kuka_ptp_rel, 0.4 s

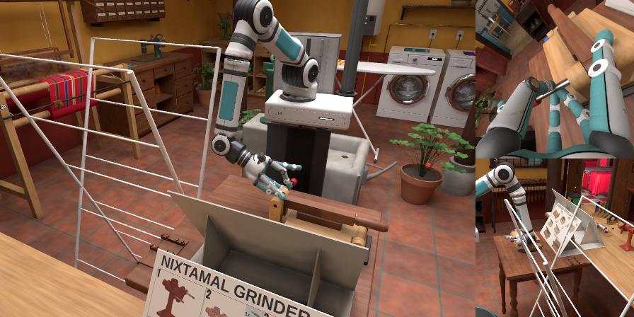R joints 24 48 119 65 68 15, 464 53 96, 7 89 -46, -5 -45 -89, 6, tips 0 -11 146, 95 -31 143, 6 8 146, -7 9 146, -96 -31 142. Torso joints 719. Base. Camera 1343 195 649, -84 -30 -45, -33 94 0

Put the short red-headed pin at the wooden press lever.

PTP_REL {A1 -0.25, A2 0.29, A3 -1.09, A4 -0.05, A5 0.28, A6 0.80}
GRIP(0.0)
SET_middle({middle_x 1.4, middle_y -1.0, middle_z 0.2})
SET_ring({ring_x -1.2, ring_y -1.1, ring_z -0.9})
